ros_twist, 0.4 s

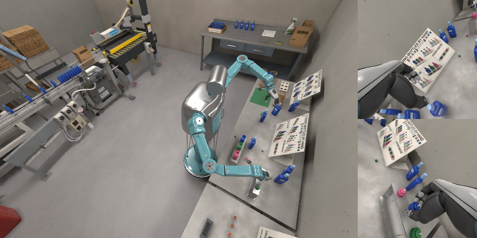R 581 -260 171, 0 1 -100, 82 57 0, 21, tips 15 28 124, 21 64 125, 4 64 126. L 455 382 308, 0 0 -100, -97 26 0, 48, tips 15 -15 124, 21 -78 125, 4 -78 125. Base. Camera 333 -827 1308, -38 51 -77, 85 53 -7

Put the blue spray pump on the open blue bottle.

right_twist: {linear: {x: 0.001, y: 0.000, z: 0.235}, angular: {x: 0.00, y: -0.02, z: 0.51}}
right_gripper: {position: 0.006}
right_thumb: {thumb_x: 0.000, thumb_y: 0.000, thumb_z: 0.000}
right_index: {index_x: 0.000, index_y: 0.000, index_z: 0.000}
right_middle: {middle_x: 0.000, middle_y: 0.000, middle_z: 0.000}
left_twist: {linear: {x: 0.000, y: 0.000, z: 0.000}, angular: {x: 0.00, y: 0.00, z: 0.00}}
left_gripper: {position: 0.048}
left_thumb: {thumb_x: 0.000, thumb_y: 0.000, thumb_z: 0.000}
left_index: {index_x: 0.000, index_y: 0.000, index_z: 0.000}
left_middle: {middle_x: 0.000, middle_y: 0.000, middle_z: 0.000}
cmd_vel: {linear: {x: 0.000, y: 0.000}, angular: {z: 0.000}}
